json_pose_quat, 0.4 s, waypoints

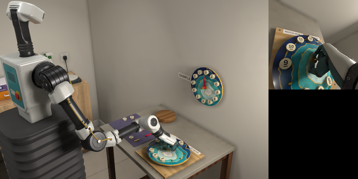R 466 -466 833, 0 0 -100, 69 -73 0, 10, tips 16 28 106, 18 62 107, 6 43 72, -10 40 64, -21 39 58. Base. Camera -479 -1153 1729, 65 64 -41, 69 -72 -4
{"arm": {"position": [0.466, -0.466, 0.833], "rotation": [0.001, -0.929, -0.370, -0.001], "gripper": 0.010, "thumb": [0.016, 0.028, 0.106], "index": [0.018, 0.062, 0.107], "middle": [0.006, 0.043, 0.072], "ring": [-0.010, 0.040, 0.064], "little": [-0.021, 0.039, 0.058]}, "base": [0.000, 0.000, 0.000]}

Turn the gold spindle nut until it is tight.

{"arm": {"position": [0.465, -0.466, 0.832], "rotation": [0.002, -0.969, -0.245, 0.002], "gripper": 0.000, "thumb": [0.019, 0.043, 0.100], "index": [0.021, 0.047, 0.100], "middle": [0.006, 0.043, 0.068], "ring": [-0.010, 0.040, 0.060], "little": [-0.020, 0.039, 0.055]}}
